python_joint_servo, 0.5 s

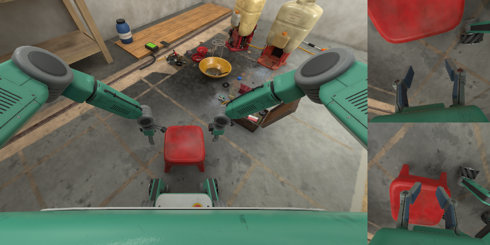R joints 83 12 36 81 -88 -34 -19, 466 -179 321, -1 0 -100, -100 0 1, 35. L joints 83 12 35 81 -89 -33 -17, 464 181 321, 0 0 -100, -100 -1 0, 70. Torso joints 37. Base. Head 0 57. Camera 113 0 1026, 54 0 -84, 0 -100 0
right.servo_j([1.447, 0.216, 0.626, 1.408, -1.544, -0.593, -0.335])
right.gripper.move(0.035)
left.servo_j([1.454, 0.211, 0.611, 1.418, -1.552, -0.581, -0.304])
left.gripper.move(0.070)
torso.move(0.037)
base.move(0.000, 0.000, 0.000)
head.move(0.000, 0.996)

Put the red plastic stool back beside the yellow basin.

right.servo_j([1.455, 0.217, 0.624, 1.416, -1.541, -0.593, -0.334])
left.servo_j([1.461, 0.214, 0.611, 1.426, -1.550, -0.583, -0.304])
torso.move(0.016)
